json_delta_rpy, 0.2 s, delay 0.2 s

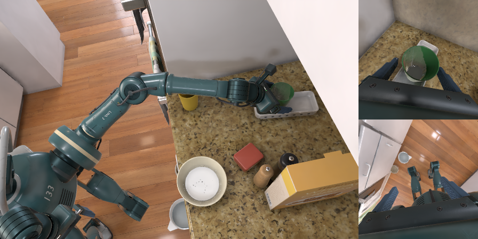R 286 39 123, 0 0 -100, 0 -100 0, 110. L 547 729 74, 45 62 -64, 82 -58 1, 100. Camera 608 222 797, -36 32 -88, 81 57 -13

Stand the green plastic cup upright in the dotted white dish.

{"left": {"position": {"x": -11.9, "y": -17.8, "z": 33.5}, "grip": 1.00}}
